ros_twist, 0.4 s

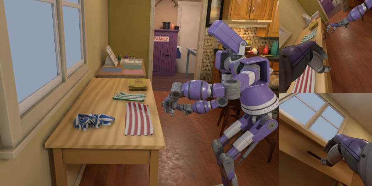R 546 -262 730, 91 0 -42, 42 0 91, 31, tips 15 24 124, 21 70 126, 4 70 125, -12 70 122. L 566 216 883, 1 -4 -100, -18 98 -5, 30, tips 15 -24 124, 21 -70 125, 4 -69 125, -13 -70 121. Base. Camera 808 1600 1450, -2 -95 -30, -100 2 2

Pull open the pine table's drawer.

right_twist: {linear: {x: 0.094, y: 0.006, z: -0.040}, angular: {x: -0.01, y: -0.29, z: -0.02}}
right_gripper: {position: 0.031}
right_thumb: {thumb_x: 0.000, thumb_y: 0.000, thumb_z: 0.000}
right_index: {index_x: 0.000, index_y: 0.000, index_z: 0.000}
right_middle: {middle_x: 0.000, middle_y: 0.000, middle_z: 0.000}
right_ring: {ring_x: 0.000, ring_y: 0.000, ring_z: 0.000}
left_twist: {linear: {x: 0.000, y: 0.000, z: 0.000}, angular: {x: 0.00, y: 0.00, z: 0.00}}
left_gripper: {position: 0.030}
left_thumb: {thumb_x: 0.000, thumb_y: 0.000, thumb_z: 0.000}
left_index: {index_x: 0.000, index_y: 0.000, index_z: 0.000}
left_middle: {middle_x: 0.000, middle_y: 0.000, middle_z: 0.000}
left_ring: {ring_x: 0.000, ring_y: 0.000, ring_z: 0.000}
cmd_vel: {linear: {x: 0.000, y: 0.000}, angular: {z: 0.000}}
